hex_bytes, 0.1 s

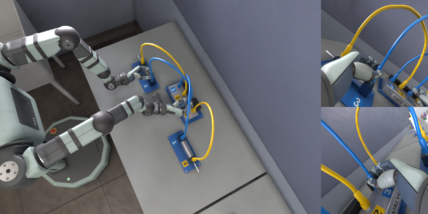R 181 926 334, 77 4 63, 64 -8 -77, 8, tips 15 29 104, 20 51 105, 6 49 105, -8 36 47. L -5 925 463, 94 -2 -34, -33 10 -94, 7, tips 17 -31 104, 19 -52 106, 7 -50 105, -8 -36 47. Base. Camera 1009, 4 95 31, 100 -5 0

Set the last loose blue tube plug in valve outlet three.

8208068038007CD7E1E607F47F18017FE80E7F480281B8018008008008187FA803800800800E738008008008017E48027FE7E5801800800800800800800
